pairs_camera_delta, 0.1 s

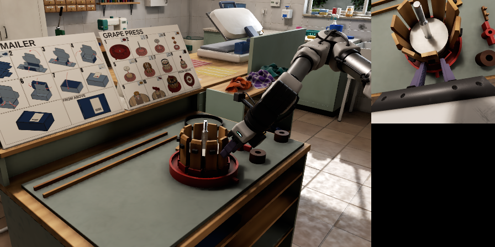R 123 76 944, -44 62 65, 64 -28 71, 36. Base. Camera 1412, 2 -93 -37

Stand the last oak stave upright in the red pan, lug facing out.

position x=+8 y=-31 z=-9 rotation rx=-1.3 ry=+2.2 rz=-0.2 grip=+8
